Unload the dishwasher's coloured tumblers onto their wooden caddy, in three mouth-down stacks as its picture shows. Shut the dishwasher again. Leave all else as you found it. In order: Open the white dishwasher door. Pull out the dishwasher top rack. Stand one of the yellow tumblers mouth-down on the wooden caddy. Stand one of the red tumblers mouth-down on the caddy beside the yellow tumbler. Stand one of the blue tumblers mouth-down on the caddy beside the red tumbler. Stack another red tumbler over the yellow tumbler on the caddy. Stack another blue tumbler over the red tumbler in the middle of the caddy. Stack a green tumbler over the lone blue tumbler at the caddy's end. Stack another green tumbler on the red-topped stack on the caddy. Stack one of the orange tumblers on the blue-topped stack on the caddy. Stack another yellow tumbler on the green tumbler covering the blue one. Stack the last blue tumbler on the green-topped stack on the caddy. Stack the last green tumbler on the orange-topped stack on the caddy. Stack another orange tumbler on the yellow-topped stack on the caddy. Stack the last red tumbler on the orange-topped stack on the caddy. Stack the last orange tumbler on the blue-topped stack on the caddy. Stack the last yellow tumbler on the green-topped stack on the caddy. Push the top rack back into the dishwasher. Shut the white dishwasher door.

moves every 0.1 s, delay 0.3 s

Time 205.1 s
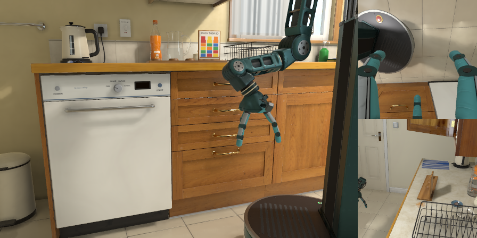C511 R561562475500600500404500526148t500416653i573542653m427542653e604486501

hold
R497497504502502503500t500506500i495497500m505497500
R492491510504505508500t500512500i490494500m510494500
R487485517507509513500t500511500i490494500m510494500
R484479523510512516500t500509500i491495500m509495500
R481474528511514519500t500506500i491495500m509495500
R479471530512514520500t500505500i491495500m509495500
R478469531513514520500t500505500i491495500m509495500
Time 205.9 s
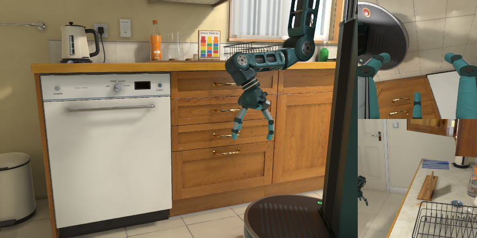C511 R557558481487599508407485535128t500427653i563536653m438536653e608486503

R477467532513515520500t500507500i491495500m509495500
R477463533513515519500t500508500i491495500m509495500
R477460534514515518500t500508500i490494500m510494500
R476457535515516518500t500508500i490494500m510494500
R476456536515516518500t500508500i490494500m510494500
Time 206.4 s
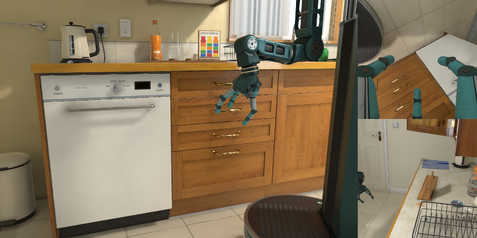C511 R545541498460584537431446549102t500437653i550529653m450529653e618486506

R476455536514516518500t500508500i496497500m504497500
R477454535514516517500t500508500i496498500m504498500
R477453534514516516500t500506500i499499500m501499500
R478453534514516515500t500508499i487493497m513493497
R478452534514516515500t500502500i499499500m501499500
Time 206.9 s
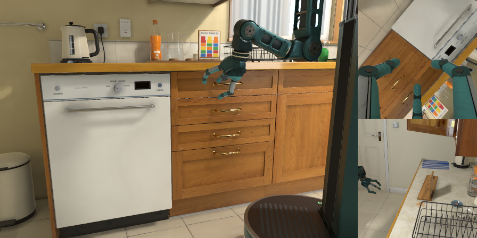C511 R533517518453556568467417546075t500450653i537522653m463522653e616486506

R478451533514516514500t500504499i497498499m503498499
R479450533514516514500t500502500i505503501m495503501
R479451533514516514500
R480451533514515514500
R481452532513515514500
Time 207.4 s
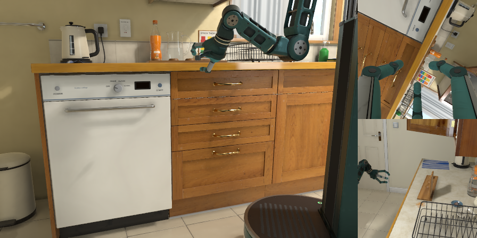C511 R522490537467525591502404527062t500457652i532519652m468519652e603486502

R483457528512513513500
R486465523510510510500
R491477514506507506500
R496490506503503503500
hold
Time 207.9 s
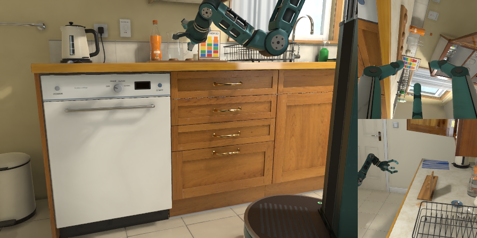C511 R513465554490496599529404499065t500459652i535520653m465520653e584481502

hold
hold
hold
B501500501
B509500509
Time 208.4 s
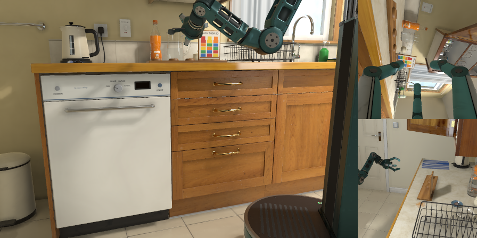C511 R512460557495492600533406494065t500459652i535520653m465520653e579479502

B522500522
B536501537
R494503500 B547502549
B556503557
B561503560
R500500498 B562503560
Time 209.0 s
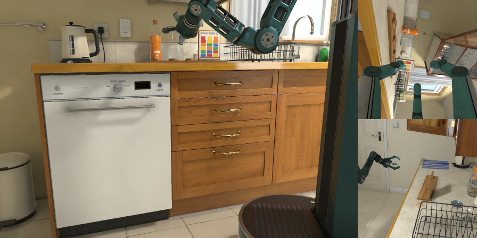C511 R502460552489492599534406496065t500459652i535520653m465520653e571479501

B558503558
B551503552
B541502541
B528501526
R503498501 B512501511
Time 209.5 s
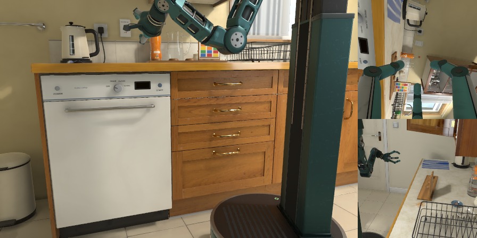C511 R462461527468492594533406503065t500459652i535520653m465520653e541479493

R504498503
hold
hold
hold
hold
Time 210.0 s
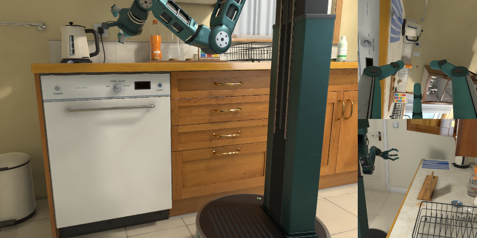C511 R447461515460492591533406506065t500459652i535520653m465520653e530479488

hold
hold
hold
hold
hold
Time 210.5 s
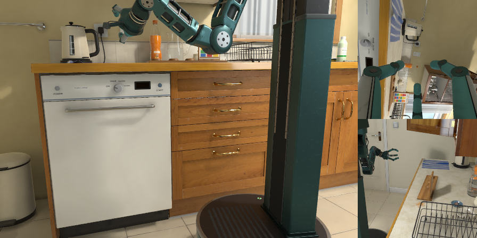C511 R448461515460492591533406506065t500459652i535520653m465520653e530479488

R499501500 B500500500
R500504500e500505500
R501510500e500511500
R501517500e500517500
R500522500e501520500
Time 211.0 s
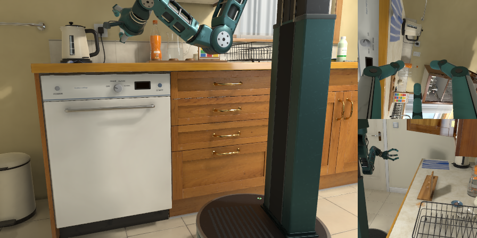C511 R448461515460492591533406506065t500459652i535520653m465520653e530479488

R499526500e502522501
R500525500e501522501
R500522500e500522500
R500522500e500522500
R500522500e500521500
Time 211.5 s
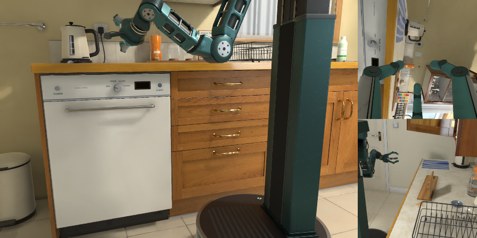C511 R448470515460492591533406506065t500459652i535520653m465520653e531488488

R500521500e500521500
R500520500e500521500
R500520500e500521500
R500521500e500521500
R500520500e500521500
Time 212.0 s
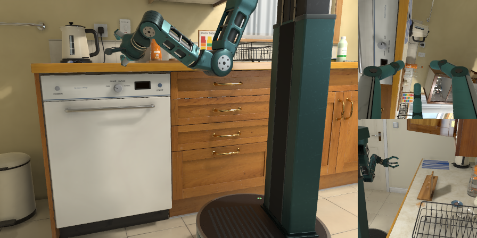C511 R448482515460492591533406506065t500459652i535520653m465520653e531500488

R500521500e500521500
R500520500e500521500
R500521500e500521500
R500520500e500521500
R500518500e499520499
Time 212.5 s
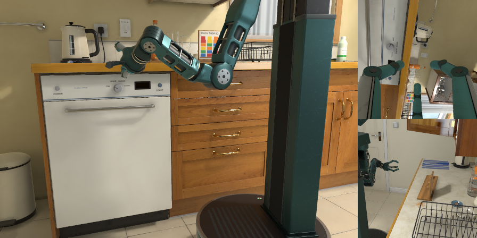C511 R448493515460492591533406506065t500459652i535520653m465520653e531511488

R500513500e497519499
R500507500e498512499
hold
hold
hold
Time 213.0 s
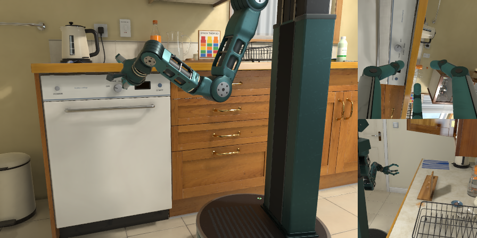C511 R448503515460492591533406506065t500459652i535520653m465520653e531522488

hold
R501510510497501496500
R502520521495501492500
R503529532492501488500
R503535538490502486500
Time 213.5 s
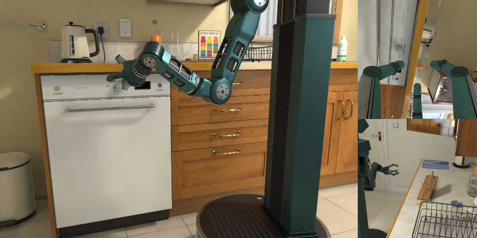C511 R448504516460492591533406506065t500459652i535520653m465520653e530522488

R504538542489502484500
R504539543489502484500
R503540544489502484500
R502539544489502485500
R500536545491502487500
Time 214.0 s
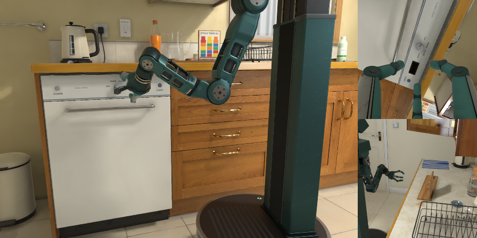C511 R450522534464517592510403522065t500459652i535520653m465520653e531524495

R498532544493501490500
R495525538495500494500
R493517530
R495508517
hold
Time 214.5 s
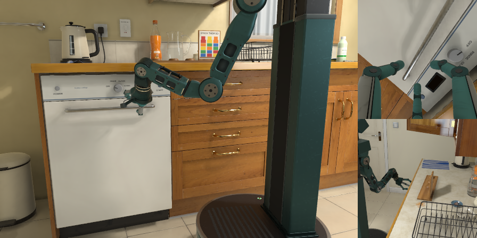C511 R451542558473539588489408537065t500459652i535520653m465520653e528523505

R499499500500500500500
R500500499
R500501500t500503500i497499500m503499500
R498503506t500505500i496497500m504497500
R495505512t500505500
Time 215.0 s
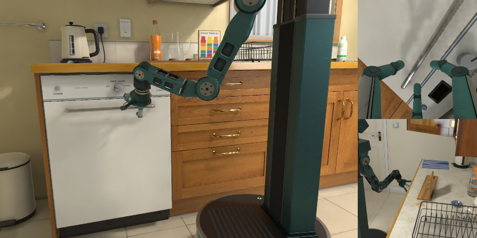C511 R449545564473540587488408538065t500459652i535520653m465520653e526522509

R494506514t500505500i495497500m505497500
R495506514t500505500i496497500m504497500
R495506514t500505500i496497500m504497500
R495505512t500505500i496497500m504497500
R497503507t500505500i496497500m504497500
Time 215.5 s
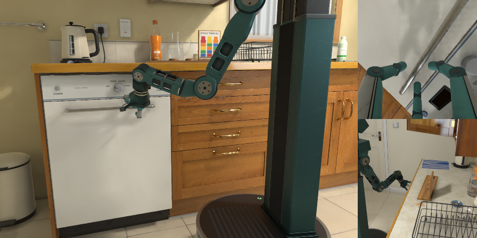C511 R448547568473540588488408538053t500465652i530517653m470517653e524521510

Rt500505500i496497500m504497500
R500500500t500505500i496497500m504497500
Rt500505500i496497500m504497500
Rt500505500i496497500m505497500
Rt500505500i495497500m505497500
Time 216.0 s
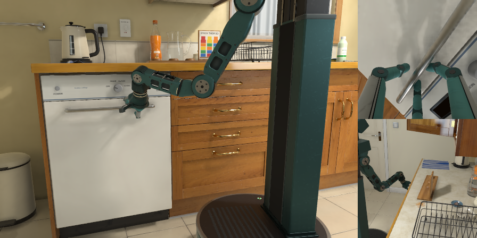C511 R446549573473540588488408538038t500473652i524514653m476514653e523520512

Rt500505500i495497500m505497500
Rt500505500i495497500m505497500
Rt500505500i495497500m505497500
Rt500505500i495497500m505497500
Rt500505500i495497500m505497500
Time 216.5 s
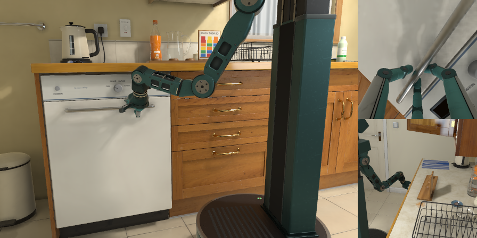C511 R446549573473540587488408538023t500481652i517510653m483510653e523520512

Rt500505500i495497500m505497500
Rt500502499i496498498m504498498
R501500499t500509495i488493492m512493492
R502500495501500500500t500510494i487492491m513492491
R503501489502500500500t500512493i486492490m514492490
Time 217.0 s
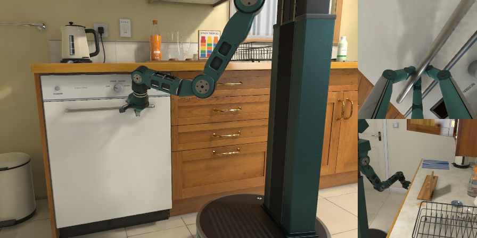C511 R446549573473540587488408539008t500487653i510506653m490506653e523520512

R505501484502500500500t500517489i481489485m520489485
R507502480502500501500t500518489i479488484m521488484
R509503473502500500500t500519489i478487483m522487483
R511505465503499500500t500519489
R514507457504499501500
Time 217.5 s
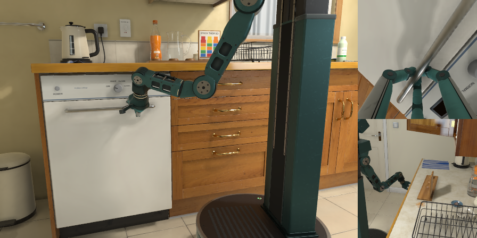C511 R447549572473537589489407536000t500489651i507504650m494504650e524520511

R515509454506500502500
R515510455508500503500t500517490i480488485m520488485
R515511454509500503500
R516514451509500503500t500516491i481489486m519489486
R516516451509500503500
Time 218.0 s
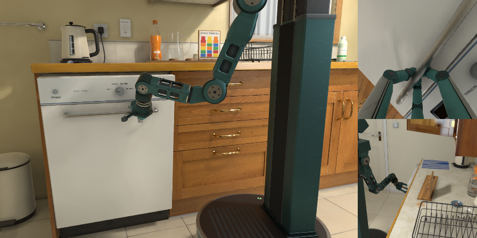C511 R452552554472529591491404528000t500491650i505503649m495503649e531524504

R516518452509500503500
R516520453509500503500t500515491i482490487m518490487
R515521455508500503500
R514520459507500503500t500514492i483490488m517490488
R511517467506500502500
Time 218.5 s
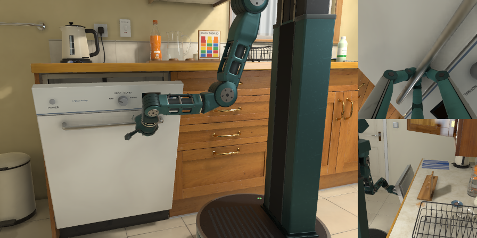C511 R459560531471512595496401511000t500491651i506503649m495503650e538526496

R508513475504500501500
R505506485502500501500m516491488
Ri484491489
Rm516491489
hold
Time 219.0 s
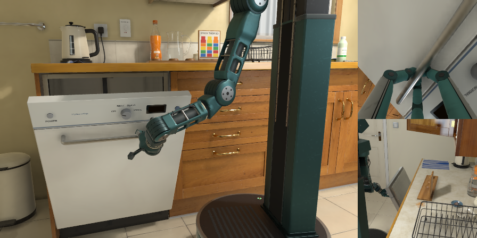C511 R464569515471500596499400500000t500491651i506503650m495503650e534524488

Rt500513492i485491489m515491489
Rt500506496i492496494m508496494
R501499497t500491500i508504500m492504500
Rt500482502i518511503m482511503
Rt500480502i519511503m481511503
hold
Rt500495500
hold
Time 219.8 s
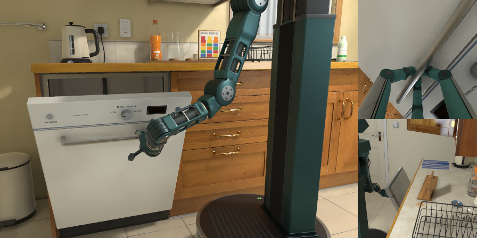C511 R464569514471500596500400500013t500483651i512507650m489507650e534524487

Rt500501500
R500500499
R500500498
R501500497
R502500497
R502500496
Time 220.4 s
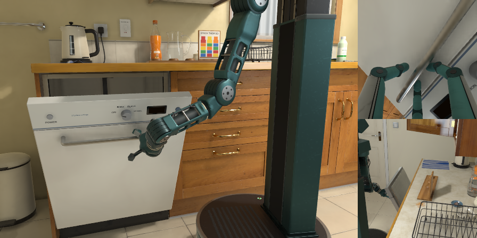C511 R464569513471500596500400500043t500470652i526515652m474515652e534524487

R502500494
R503500488
R505498481
R506491474500496499500
R504482470501491497500
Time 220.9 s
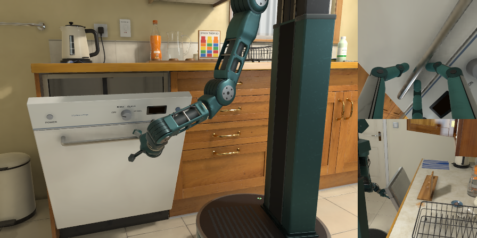C511 R465569511471500596500400500043t500471653i526515652m474515652e534523486

R500470470502484495500
R496459472503479493500
R493452477503476492500
R490449481504475492500
R488448486504475492500
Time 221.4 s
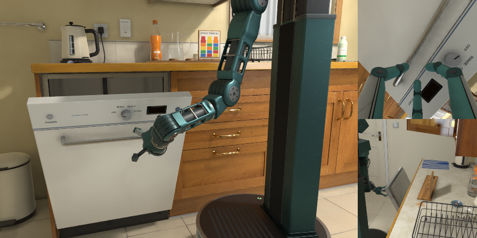C511 R466562497458501591496400499043t500471653i526515652m474515652e539525484

R486448491504474492500
R484448498504474493500
R483450505504475493500
R482453512505476493500
R480457517505476494500
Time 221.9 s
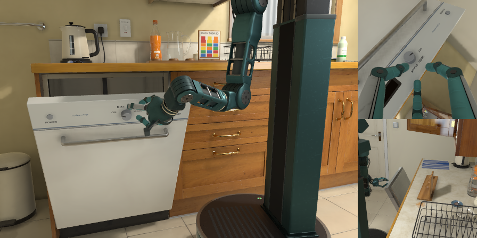C511 R460536487423507563483402489043t500471653i526515652m474515652e549528492

R479462523505476495500
R479466528506476496500
R481472534507475496500
R483477538507474496500
R488483541507474497500
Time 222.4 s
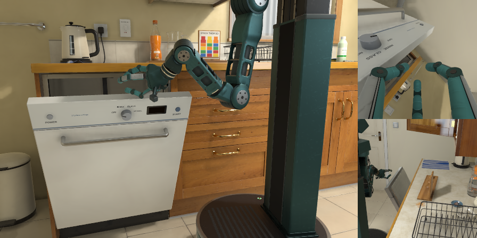C511 R450512493404515524479406474043t500471653i526515652m474515652e548528496

R493489542506474498500
R499497543506473498500
R504505542506473497500
R510518539505473496500
R515529536504474496500
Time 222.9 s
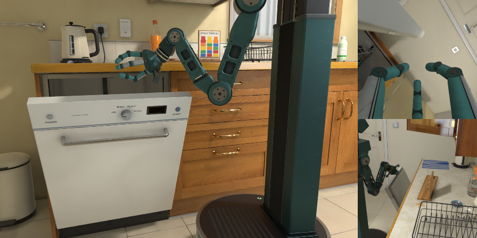C511 R442501512404521480490411456043t500471653i526515652m474515652e536525507

R518537530504476495500
R519541523504478494500
R517540510504484493500
R515535498505490493500
R511529487505496494500
